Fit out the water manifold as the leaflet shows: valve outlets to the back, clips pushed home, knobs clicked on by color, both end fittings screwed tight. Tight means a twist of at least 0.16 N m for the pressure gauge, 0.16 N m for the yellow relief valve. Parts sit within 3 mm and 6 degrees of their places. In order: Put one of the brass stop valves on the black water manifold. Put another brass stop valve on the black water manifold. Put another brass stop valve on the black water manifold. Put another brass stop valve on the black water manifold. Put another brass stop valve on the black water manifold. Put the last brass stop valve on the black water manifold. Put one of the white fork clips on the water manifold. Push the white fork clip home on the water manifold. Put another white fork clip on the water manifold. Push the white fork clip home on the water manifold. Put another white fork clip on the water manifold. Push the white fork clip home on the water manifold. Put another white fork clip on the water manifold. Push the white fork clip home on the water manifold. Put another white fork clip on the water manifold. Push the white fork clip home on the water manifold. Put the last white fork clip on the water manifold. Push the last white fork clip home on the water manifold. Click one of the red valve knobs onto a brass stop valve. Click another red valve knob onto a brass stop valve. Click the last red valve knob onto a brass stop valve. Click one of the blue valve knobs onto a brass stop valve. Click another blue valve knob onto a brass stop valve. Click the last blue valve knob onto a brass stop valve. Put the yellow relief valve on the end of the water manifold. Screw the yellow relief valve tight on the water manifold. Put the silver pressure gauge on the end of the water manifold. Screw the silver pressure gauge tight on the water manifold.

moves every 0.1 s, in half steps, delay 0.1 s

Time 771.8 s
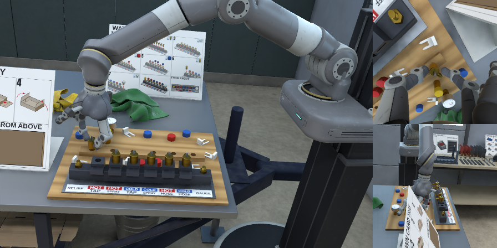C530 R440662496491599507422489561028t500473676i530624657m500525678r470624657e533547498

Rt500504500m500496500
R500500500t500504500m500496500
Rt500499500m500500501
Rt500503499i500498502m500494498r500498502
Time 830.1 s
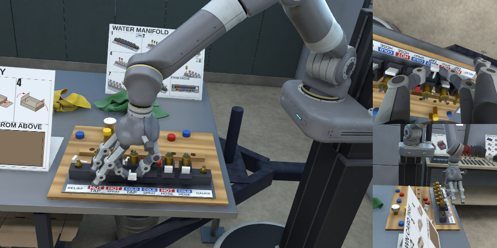C530 R477655451493600498406493466017t500478676i530599675m500519677r470595676e559528473

R500504510497496500500
R500504513
R500500513
R500498510
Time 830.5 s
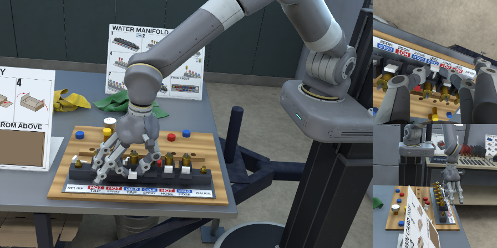C530 R477656453493600497407493464017t500478676i530599675m500519677r470595676e558527475

R499500511
R499500511
R499500508
R499498506
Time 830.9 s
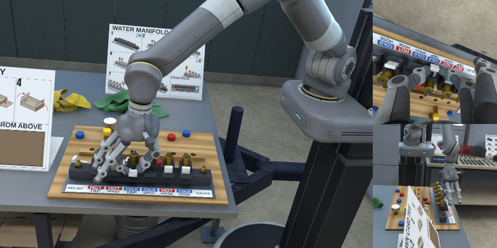C530 R477656455493600497407493464017t500478676i530599675m500519677r470595676e558526476

hold
hold
Ri500500499m500487496
R501500502496500498500t500504498m500494498
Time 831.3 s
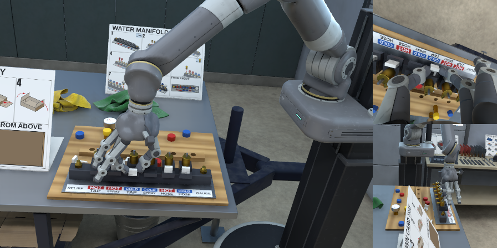C530 R477656456493600497407493464017t500478676i530599675m500519677r470595676e558526476

R501500502493500498500t500499500i500501500m500501500e493500508
Rt500498500i500501500m500501500
R500498500499500498500t500497500m500502500
R500484500t500496500m500503500
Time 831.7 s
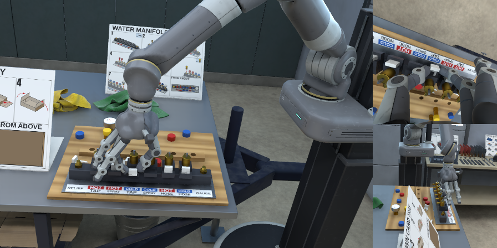C530 R477656456495600494407493465021t500477676i530600675m500521678r470595676e557526477

R499468498
R493466491500502500500i500508495m500503500r500510495
R486474476503506500500i500515491m500502500r500519489
R474498462507508499500t500499500i500519487m500502500r500520488
